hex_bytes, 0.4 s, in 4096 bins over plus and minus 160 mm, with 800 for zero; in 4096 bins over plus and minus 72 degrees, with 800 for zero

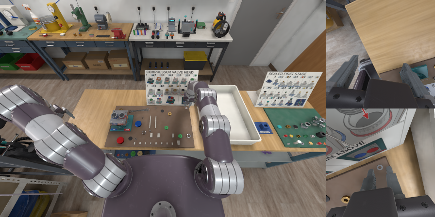R 206 801 595, 0 100 0, 97 0 -23, 26. L -592 637 339, -1 100 1, 53 0 85, 94. Base. Head 0 55. Camera 855, 0 82 57, 100 0 0

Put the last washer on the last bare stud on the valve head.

7F07DD8E57FE7FF7F2B96800800800800800800000800800800800800
